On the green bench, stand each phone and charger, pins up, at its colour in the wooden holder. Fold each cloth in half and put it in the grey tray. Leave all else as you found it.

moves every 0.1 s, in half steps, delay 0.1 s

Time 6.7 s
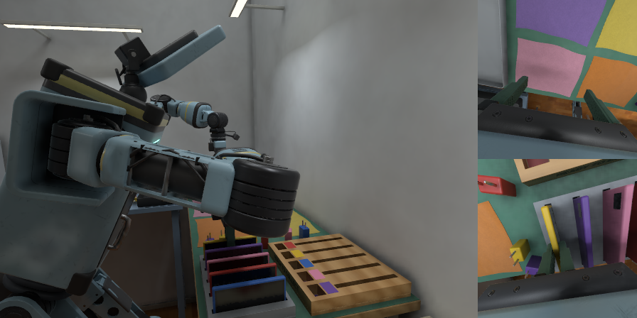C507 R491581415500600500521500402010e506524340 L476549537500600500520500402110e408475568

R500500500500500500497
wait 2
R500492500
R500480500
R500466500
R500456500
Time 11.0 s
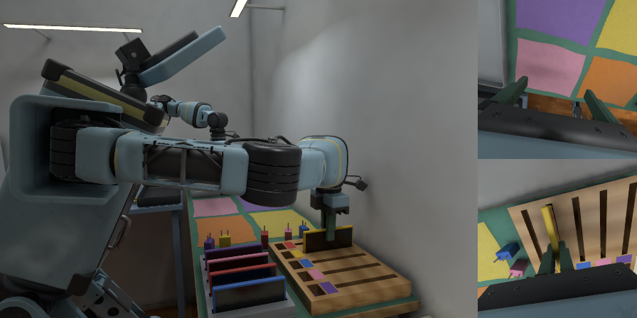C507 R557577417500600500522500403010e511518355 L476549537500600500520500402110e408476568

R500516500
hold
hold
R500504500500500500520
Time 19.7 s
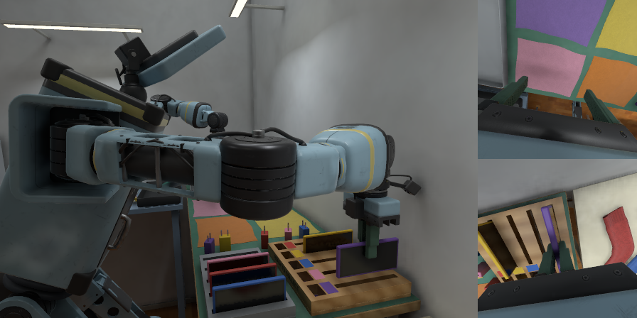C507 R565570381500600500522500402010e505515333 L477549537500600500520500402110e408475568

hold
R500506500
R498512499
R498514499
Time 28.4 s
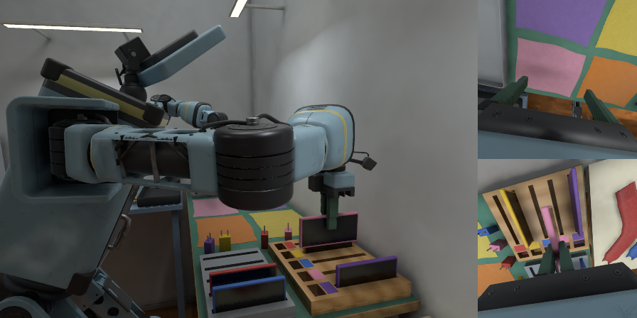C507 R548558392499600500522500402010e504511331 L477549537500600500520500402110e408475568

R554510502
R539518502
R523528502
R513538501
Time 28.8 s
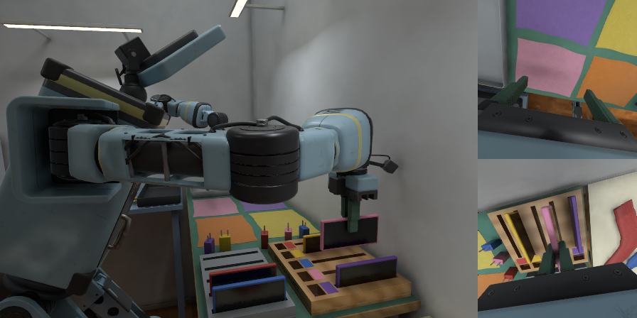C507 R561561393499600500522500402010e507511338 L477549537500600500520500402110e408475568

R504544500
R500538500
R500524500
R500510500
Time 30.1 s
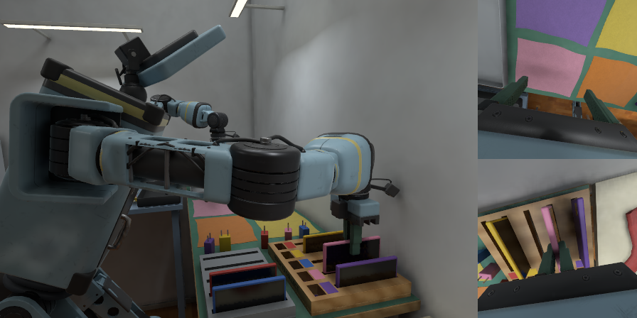C507 R562574393500600500522500402010e507517339 L476549537500600500520500402110e408475568

R500522500
R498520499
R500516500
hold
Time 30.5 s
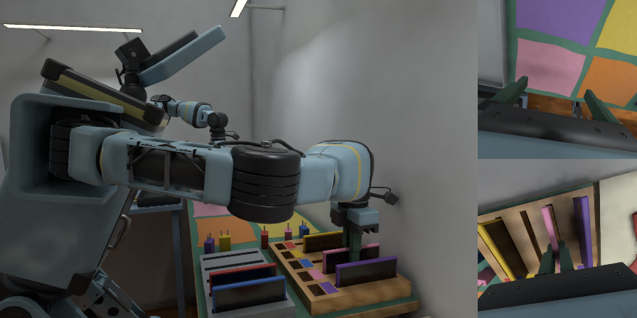C507 R562579393500600500522500402010e507519340 L476549537500600500520500402110e408475568

R500502500
hold
hold
R500502500500500500520
hold
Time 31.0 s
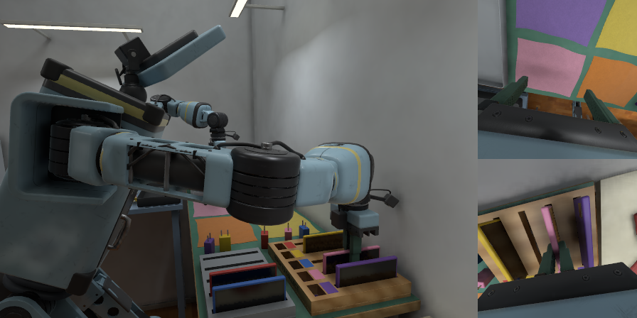C507 R562580393500600500522500402011e507519340 L476549537500600500520500402110e408475568

hold
hold
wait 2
R500490500
R500476500
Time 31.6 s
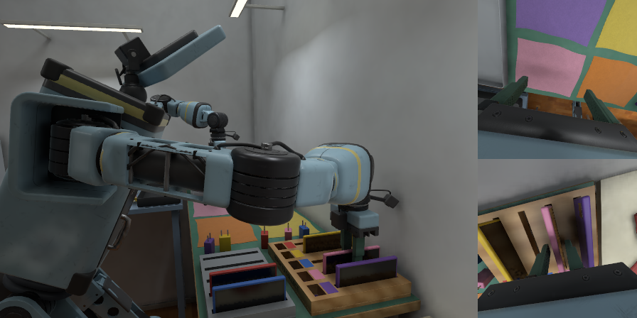C507 R562580393500600500522500402030e507519340 L476549537500600500520500402110e408475568

R500460500
R498452499
R493450497
R485456494
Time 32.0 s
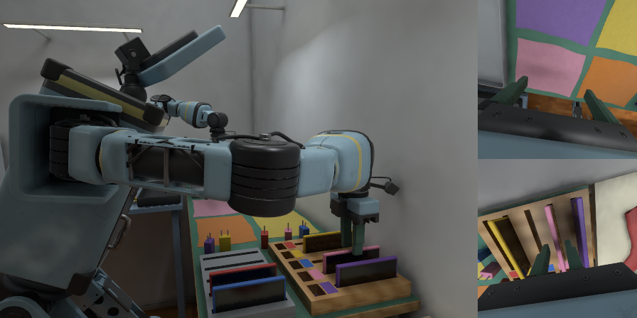C507 R562572393500600500521500402030e507516339 L476549537500600500520500402110e408475568

R469472486
R454486480
R439494471
R426498465
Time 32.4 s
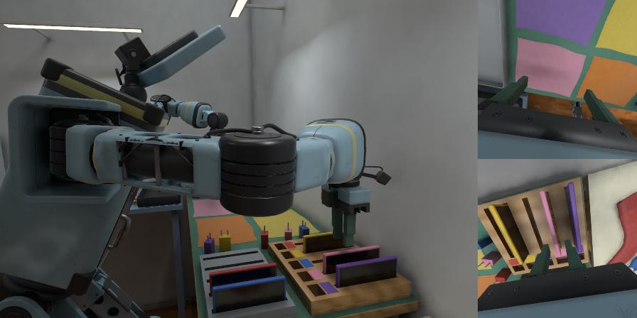C507 R554566390500600500522500402030e505513333 L476549537500600500520500402110e408475568

R417500461
R414500462
R412500461
R412502461e451492439
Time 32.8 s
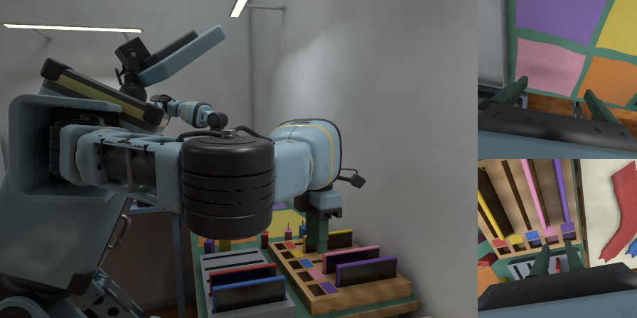C507 R536566382501600500522500402030e496514318 L476549537500600500520500402110e408475568

R412502461
R412500461
R416500463
R421500465
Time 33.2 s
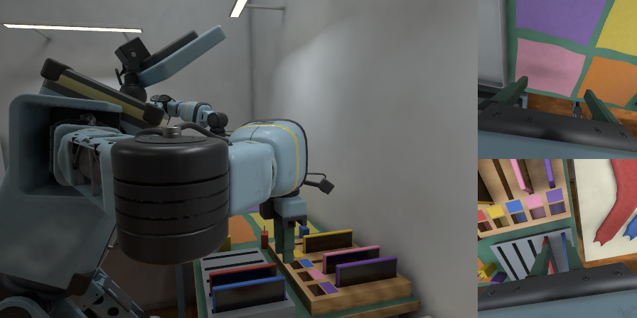C507 R518566373501600500522500402030e485513306 L476549537500600500520500402110e408475568

R436502472
R449504477
R463510484
R476518489
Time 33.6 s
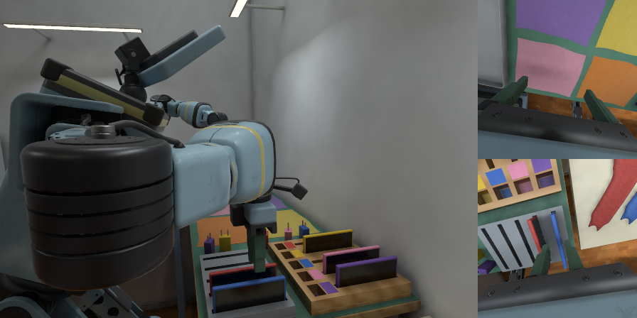C507 R505567368500600500521500402030e475512298 L476549537500600500520500402110e408475568

R485532494
R493544497
R498548499
R500546500
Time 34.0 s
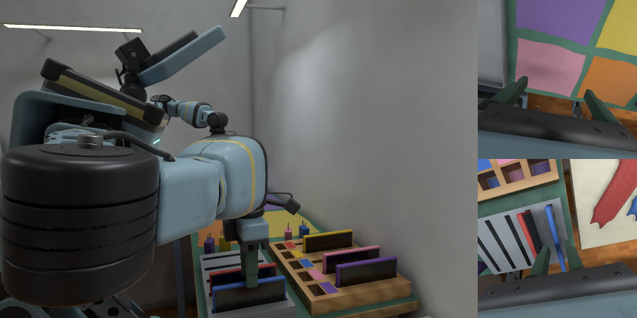C507 R502574367500600500521500402030e472513296 L476549537500600500520500402110e408475568

R500538500
R500524500
R500512500
hold
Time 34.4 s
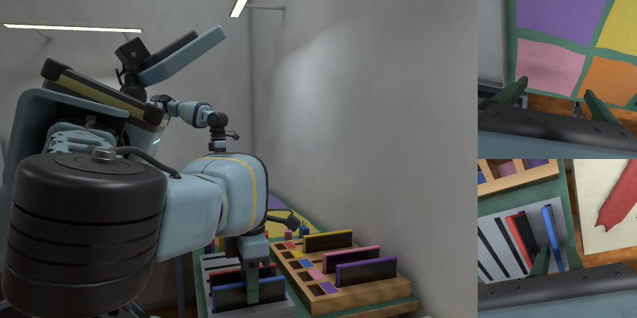C507 R502581366500600500521500402030e472516297 L476549537500600500520500402110e408475568

hold
hold
R500498500500500500495
hold
R500500500500500500495
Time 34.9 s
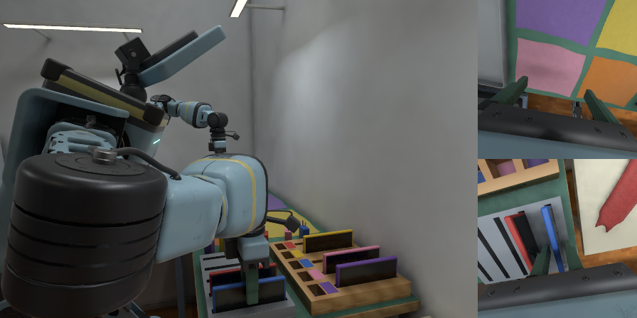C507 R502581367500600500522500402028e472516297 L476549537500600500520500402110e408475568

hold
R500500500500500500495
hold
R500500500500500500495
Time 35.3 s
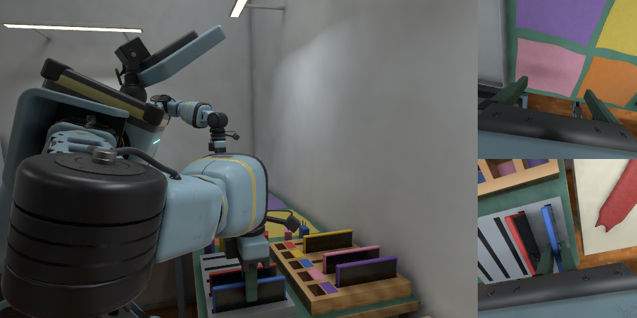C507 R502581367500600500521500402015e472516297 L476549537500600500520500402110e408475568

hold
R500500500500500500497
hold
hold
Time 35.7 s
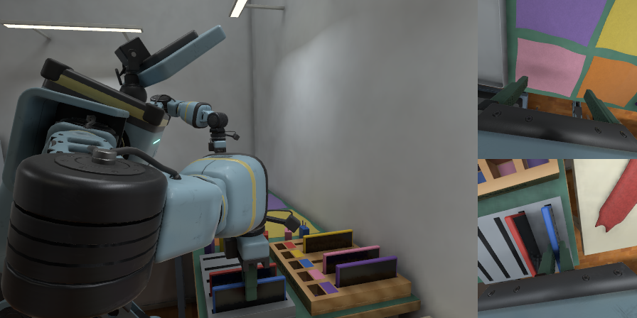C507 R502581367500600500521500402010e472516297 L476549537500600500520500402110e408475568

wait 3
R500490500
R500480500
R500466500
R502456501e501478498
R502444501e498478495
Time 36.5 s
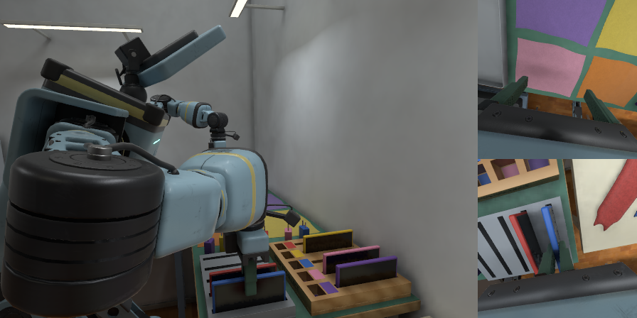C507 R502577367500600500522500402010e472515296 L477549537500600500520500402110e408475568

R502438501e498482495
R504440502
R510442507
R523456517
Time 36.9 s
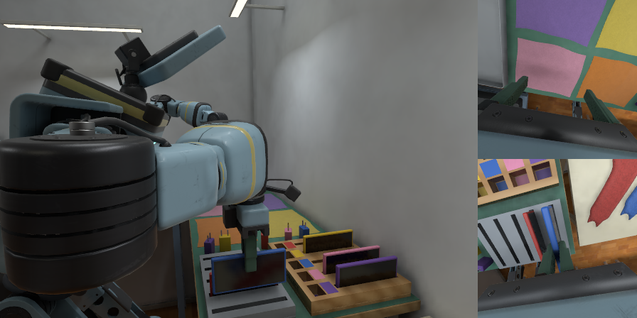C507 R502565367500600500522500402010e472511296 L476549537500600500520500402110e408475568

R537472525
R552488536
R564496544
R570500549e559500550
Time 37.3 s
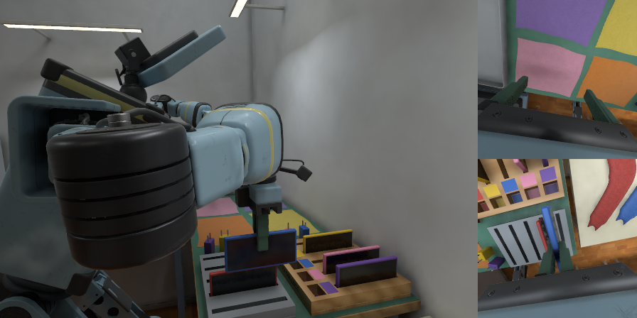C507 R510558372500600500521500402010e480510302 L476549537500600500520500402110e408475568

R574498550e558498556
R576498551e554500557
R577500554e553502563
R575500553e550500566
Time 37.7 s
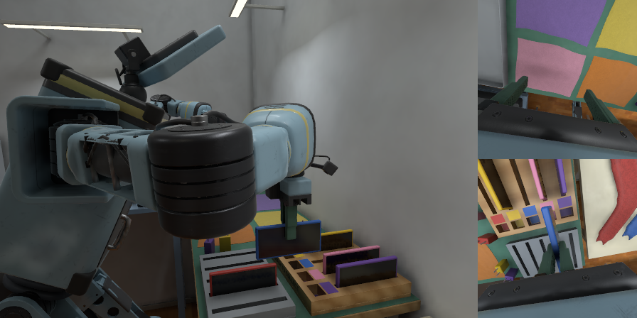C507 R526558382499600500522500402010e493510314 L476549537500600500520500402110e408475568

R576498551
R578498552
R576500551
R569500548
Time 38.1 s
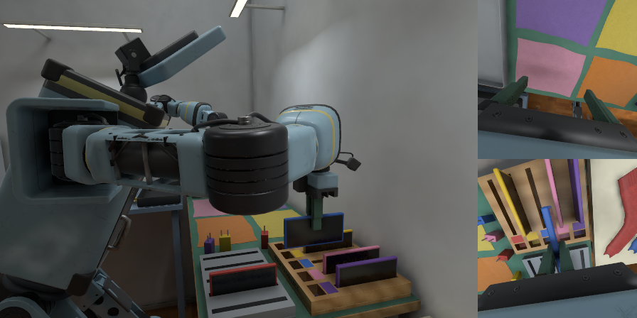C507 R542558393499600500521500402010e503510328 L476549537500600500520500402110e408476568

R560500542
R549504533
R538510523
R526522516
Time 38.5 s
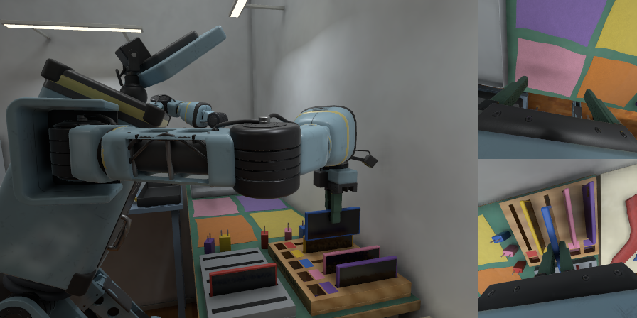C507 R555559402499600500522500402010e509510342 L477549537500600500520500402110e408476568

R517530512
R508538506
R504540502
R501534498
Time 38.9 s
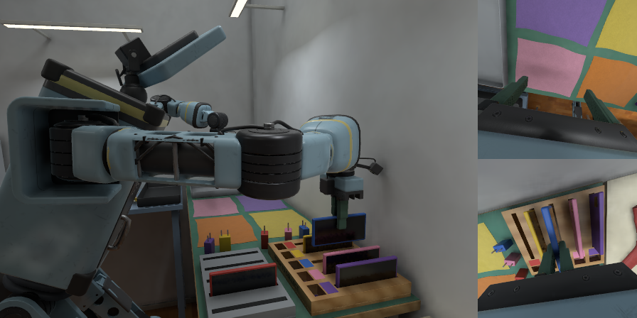C507 R559564405500600500522500402010e510513346 L476549537500600500520500402110e408476568

R500524500
R500510500
hold
hold
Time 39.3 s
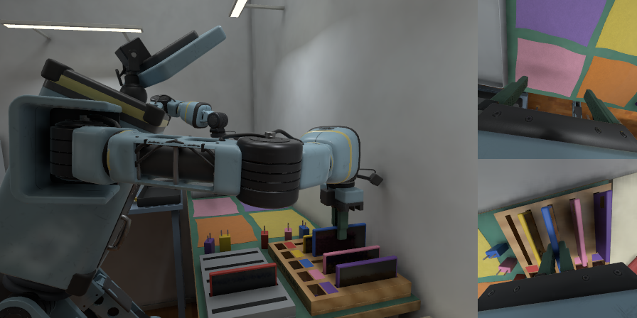C507 R559570405500600500522500402010e510516346 L477549537500600500520500402110e408476568

R500504500
R500510500
R500516500
R500516500
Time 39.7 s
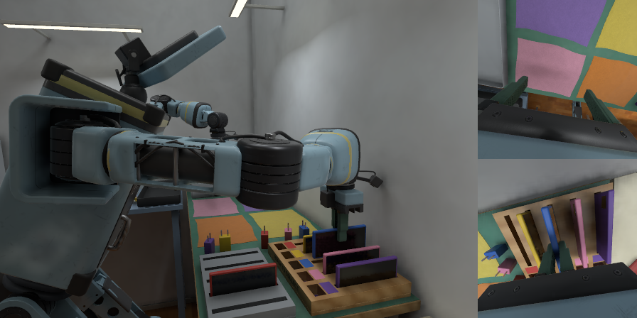C507 R560572405500600500522500402010e510516346 L476549537500600500520500402110e408476568

R500516500
R500516500
R500520500
R500522500
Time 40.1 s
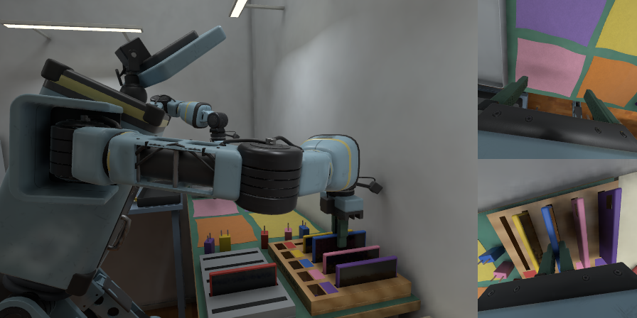C507 R560575405500600500522500402010e510518347 L476549537500600500520500402110e408476568

R498520499
R500514500
R500506500
hold
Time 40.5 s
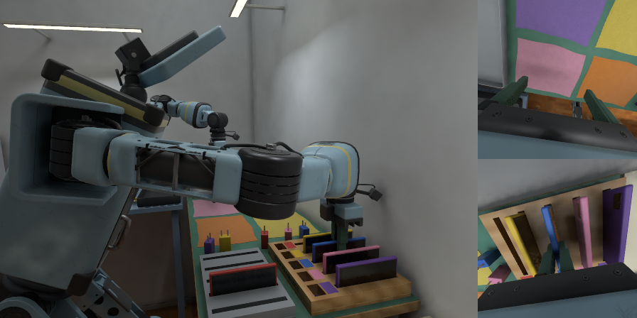C507 R560580405500600500521500402010e509520347 L476549537500600500520500402110e408476568

hold
hold
R500500500502500501520
hold
hold
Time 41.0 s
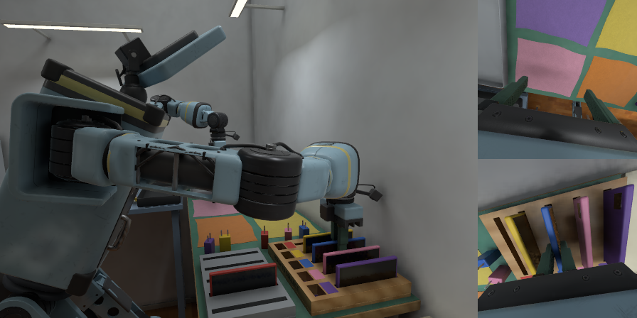C507 R559580405500600500522501402021e509520347 L476549537500600500520500402110e408476568

hold
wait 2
R500490500
R500478500
R500462500
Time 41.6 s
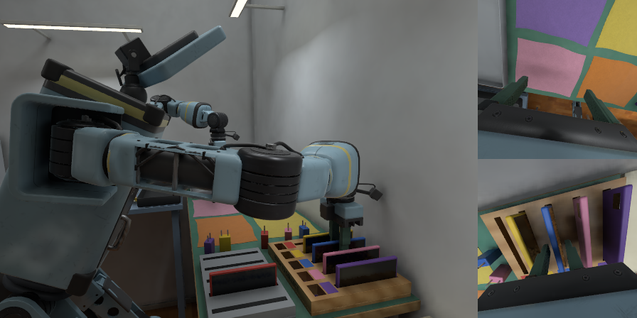C507 R559578405500600501522501402030e509520347 L476549537500600500520500402110e408476568

R498452499
R493450497
R484456493
R469472486
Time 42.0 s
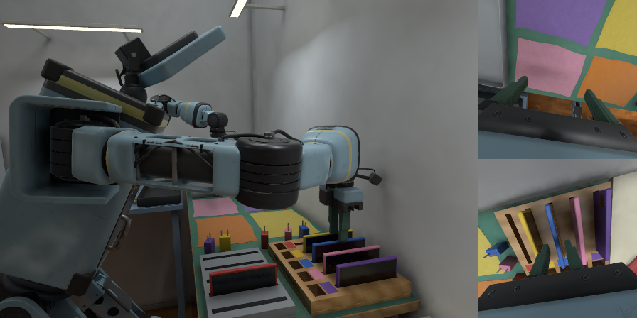C507 R558569405500600501521501402030e509516345 L476549537500600500520500402110e408476568

R452486479e486488457
R436496472
R427498468
R418502464
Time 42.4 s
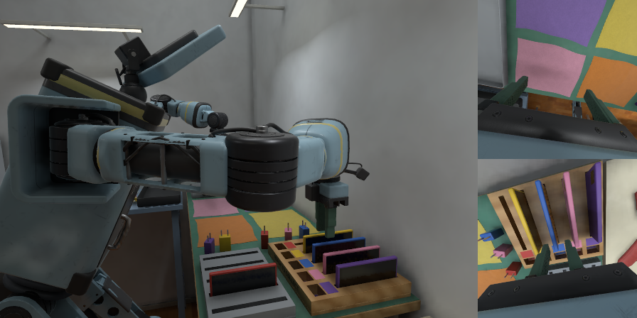C507 R547566400500600500522500402030e506513336 L476549537500600500520500402110e408475568

R414500462
R413500459
R413500459
R412500461
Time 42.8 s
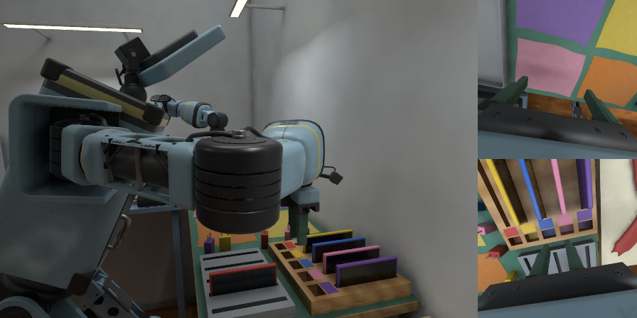C507 R529566392500600500522500402030e499514322 L476549537500600500520500402110e408475568

R414500462
R418502464e458494451
R423502466e460490456
R436502472
